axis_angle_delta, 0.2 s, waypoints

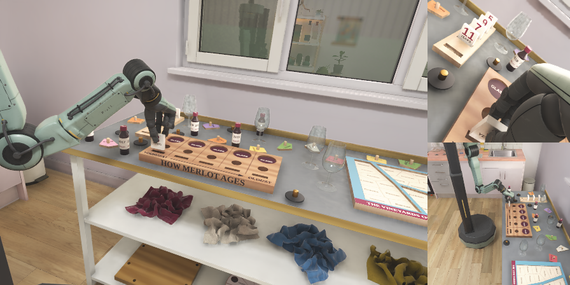R 370 -351 86, 3 -1 -100, 93 -35 3, 6, tips 19 41 149, 31 66 150, 8 67 150, -14 52 68. Base. Camera -503 -514 436, 92 -3 -38, 0 -100 8

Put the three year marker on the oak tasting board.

position: 0.0 0.0 -0.4; rotation: 0.01 0.00 -1.00 0.5; gripper: 0.0; thumb: 0.3 2.3 -0.8; index: -0.2 -1.1 -0.4; middle: -0.1 -1.0 -0.5; ring: 0.0 0.0 0.0
